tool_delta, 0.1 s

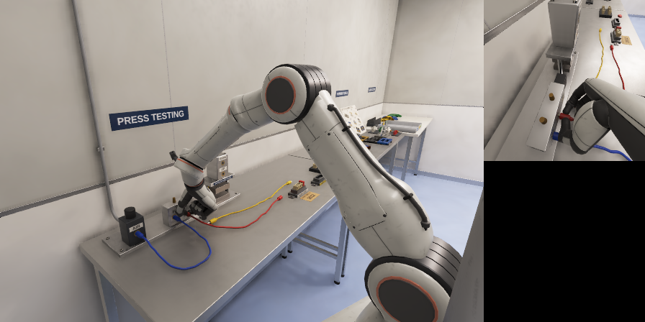R -218 490 862, -54 83 10, 65 34 68, 0, tips 20 54 153, 25 83 157, 9 64 89, -14 61 80, -31 59 72. Base. Camera 529, 0 30 95, 100 1 0

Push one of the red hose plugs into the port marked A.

R512494500501501498500t509526485i507472481m500500500r499500500l501500500 B500500500
